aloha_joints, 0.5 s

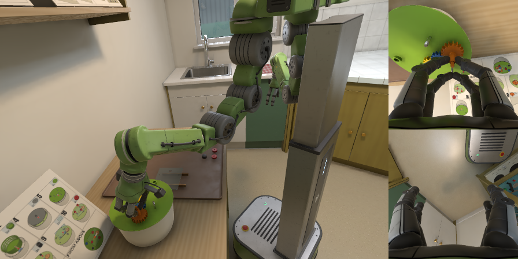R joints 48 -39 52 104 110 159 -28, 251 -384 86, 0 0 -100, 0 100 0, 126, tips 18 -74 147, 18 74 147, -18 74 147, -18 -74 147. L joints 92 14 47 54 149 135 -21, 142 732 166, 31 14 -94, -42 91 0, 6, tips 18 9 147, 18 -13 147, -18 -6 145, -18 5 146. Torso joints 781. Base. Camera -328 855 647, 66 -57 -49, -70 -71 -12
[1.604, 0.246, 0.827, 0.937, 2.599, 2.355, -0.358, 0.05, 0.018, 0.009, 0.147, 0.018, -0.013, 0.147, -0.018, -0.006, 0.145, -0.018, 0.005, 0.146, 0.834, -0.689, 0.909, 1.818, 1.923, 2.779, -0.482, 1.00, 0.018, -0.074, 0.147, 0.018, 0.074, 0.147, -0.018, 0.074, 0.147, -0.018, -0.074, 0.147, 0.781, 0.000, 0.000, 0.000]

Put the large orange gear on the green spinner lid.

[1.604, 0.245, 0.824, 0.938, 2.601, 2.351, -0.355, 0.09, 0.018, 0.012, 0.147, 0.018, -0.016, 0.147, -0.018, -0.009, 0.146, -0.018, 0.009, 0.146, 0.834, -0.689, 0.909, 1.818, 1.923, 2.778, -0.481, 1.00, 0.018, -0.074, 0.147, 0.018, 0.074, 0.147, -0.018, 0.074, 0.147, -0.018, -0.074, 0.147, 0.781, 0.000, 0.000, 0.000]
